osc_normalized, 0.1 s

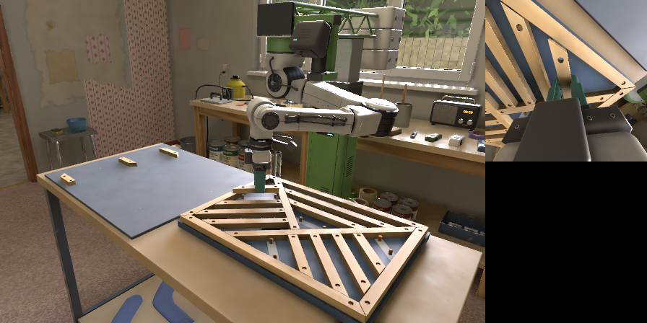R 632 138 60, 0 0 -100, -70 -71 0, 21. Base. Camera 1324 698 468, -69 -63 -35, -67 74 0

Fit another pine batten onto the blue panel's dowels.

[0.003, 0.000, -0.008, 0.000, 0.000, 0.000, 1.00, 0.000, 0.000, 0.000]
